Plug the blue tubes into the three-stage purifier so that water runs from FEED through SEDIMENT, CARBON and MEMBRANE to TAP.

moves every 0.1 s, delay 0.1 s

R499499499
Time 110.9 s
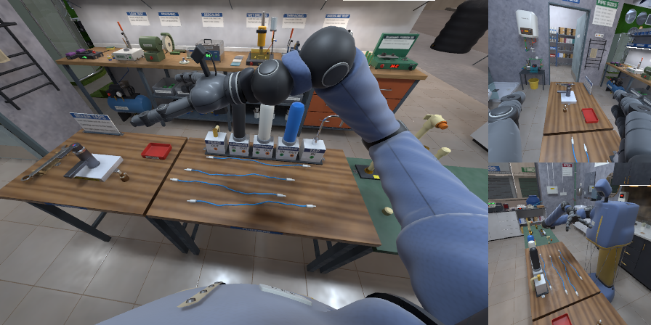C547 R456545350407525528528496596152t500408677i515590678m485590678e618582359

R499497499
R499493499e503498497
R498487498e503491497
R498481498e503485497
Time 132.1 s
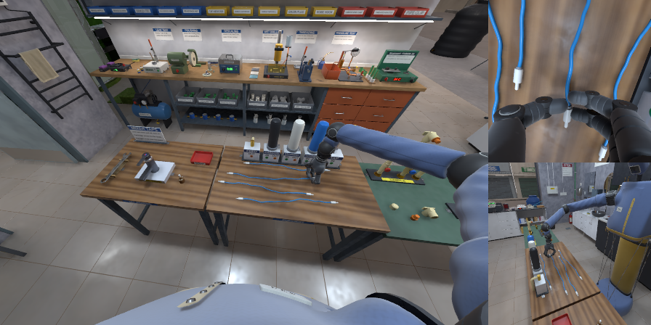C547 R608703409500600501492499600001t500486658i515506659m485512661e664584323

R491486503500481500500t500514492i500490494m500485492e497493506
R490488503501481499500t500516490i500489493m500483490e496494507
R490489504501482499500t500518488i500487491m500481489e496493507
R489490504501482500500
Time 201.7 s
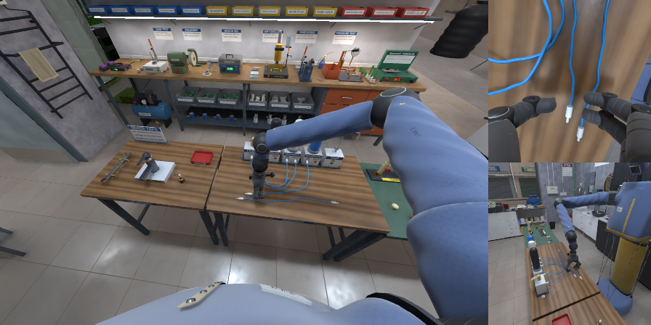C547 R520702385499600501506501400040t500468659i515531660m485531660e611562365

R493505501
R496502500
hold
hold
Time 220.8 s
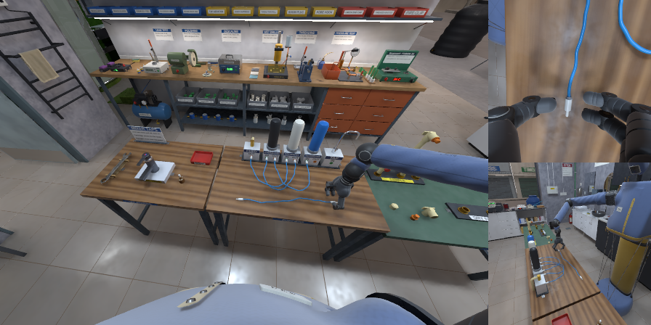C547 R627704371500600500504500600040t500468659i515530660m485531660e686570295

R498509499500504500500
R498513499500504500500t500505500i500495500m500495500
R499513499t500503500i500495500m500495500
R499511500i500495500m500495500
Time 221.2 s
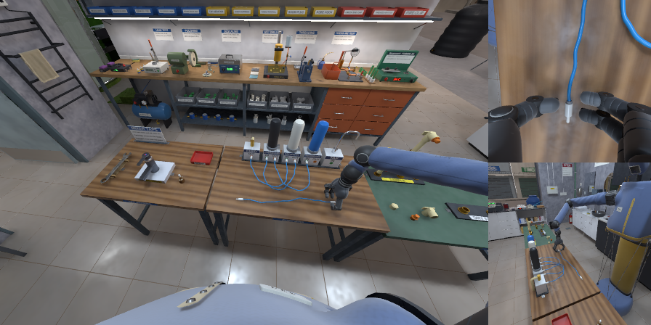C547 R627710371500600500509500600029t500473659i515524660m485525660e685573296

R499508499t500503499i500495500m500495500
R499504498t500503499i500495500m500495500
Rt500503500i500495500m500495500
Rt500503501i500496501m500496501
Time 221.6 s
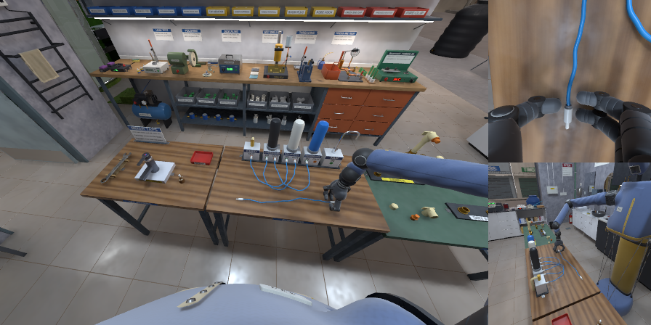C547 R627712371500600500509500600021t500476658i515519659m485520659e684574296

Rt500504501i500496501m500496501
Ri500496501m500496501
R500500499t500504500i500495500m500495500
Rt500504500i500495500m500495500
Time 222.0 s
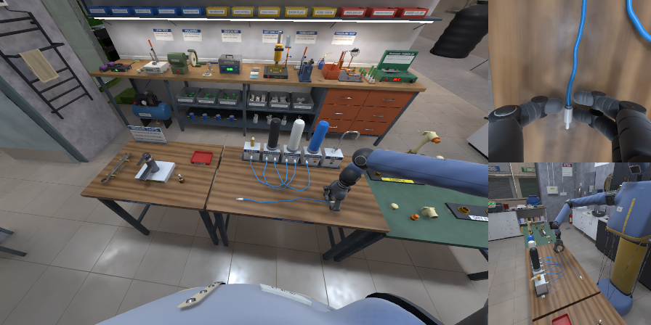C547 R627712371500600500509500600011t500480659i515514660m485514660e685574296

R499499499t500504500i500495500m500495500
Rt500499500i500495500m500501500
Rt500503499i500497499m500497499
Rt500513493i500491495m500490495
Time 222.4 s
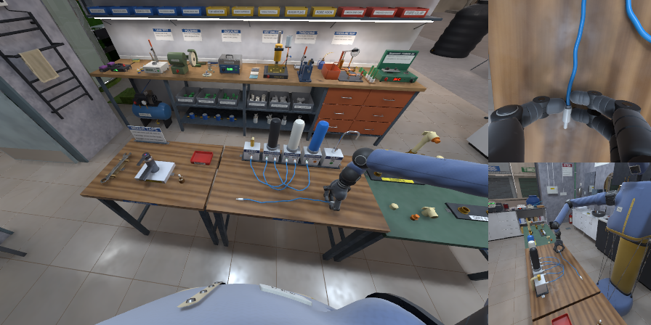C547 R627712371500600500509500600007t500482658i515509660m485513660e684574296

Rt500521487i500485490m500483490
Rt500522486i500483489m500480489
Rt500519488i500485491m500481490
Rt500516491i500488493m500483492
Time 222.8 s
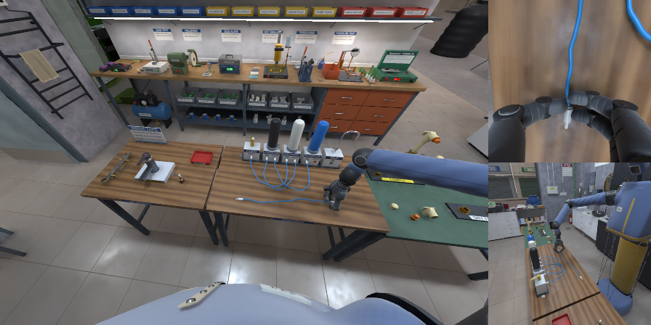C547 R627712371500600500509500600001t500486657i515506658m485512660e684574296

Rt500513493i500491495m500486493
R500498499i500490494m500485493
R500493500t500516491i500488493m500483492
R501488502
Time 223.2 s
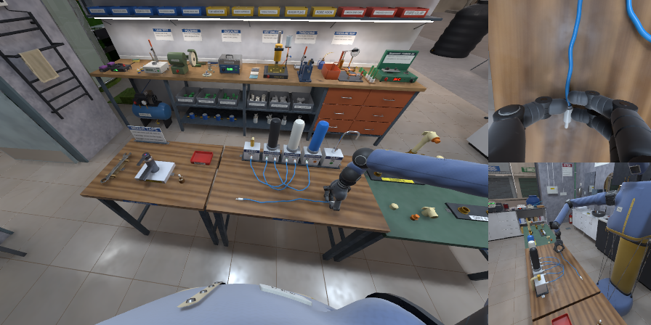C547 R627711371500600500509500600001t500486657i515506659m485512661e685574296

R502483505500495500500t500513493i500491495m500486493e501491501
R503479507500490500500t500510495i500493496m500488494
R504477511501486500500
R506480513501483499500
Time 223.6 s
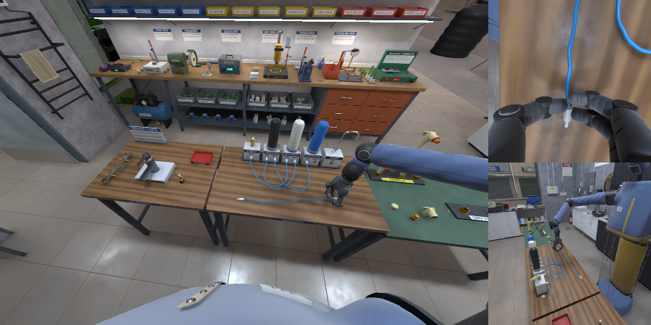C547 R628704374500600500499500600001t500485658i515506660m485513661e685571296

R508482516501481499500t500512493i500492495m500487493
R508486517500481500500t500514492i500490494m500485492
R508488517500481500500t500516490i500488492m500483490
R508490517501481499500t500518488i500486491m500481489
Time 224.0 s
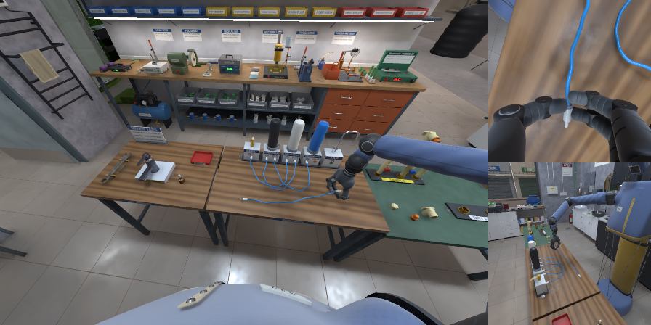C547 R632698381500600501472499596001t500486658i515506660m485513661e685567297

R508493516501482499500t500520487i500485490m500479488e496495509
R508494516501482499500t500522485i500483489m500478487e496495509
R508494516501482499500e495495511
R507496516501482499500e495498510
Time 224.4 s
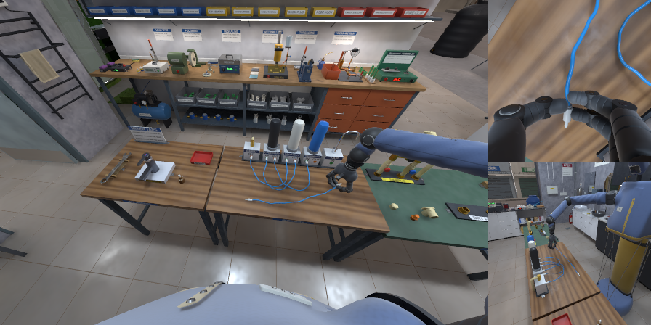C547 R636695389500600502443498582000t500486658i515506659m485512661e683564302

R507496517501481499500
R507498516501481499500
R507499517501481499500
R507500517501482499500t500521486i500484489m500479487
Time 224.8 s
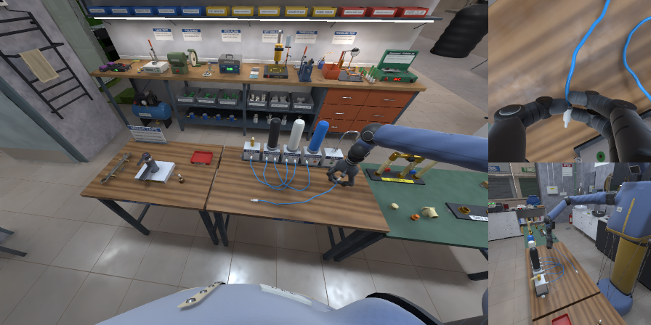C547 R640695397500600503422498563000t500486658i515506659m485512661e681563305

R506500517501482499500t500518489i500487492m500481490
R507500518501482499500t500517489m500482490
R507501519501481498500t500514492i500490494m500485492
R506502519501481498500t500513492i500491494e489499517
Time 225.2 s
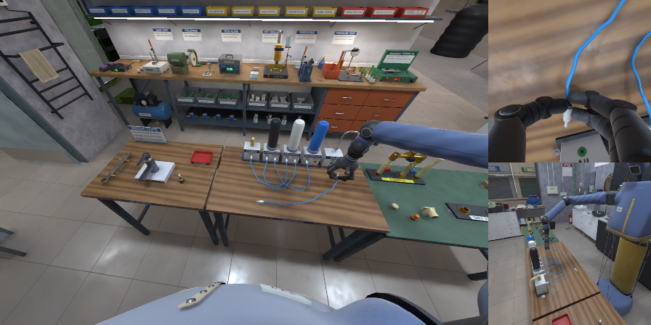C547 R643696404500600504410499543001t500486658i515506660m485512662e679563309

R506503520501481499500t500511494i500492495m500487493e488499519
R505503521501482499500t500513492i500491494m500485492
R506504521501484499500
R504503520501486499500t500511493i500492495m500487493
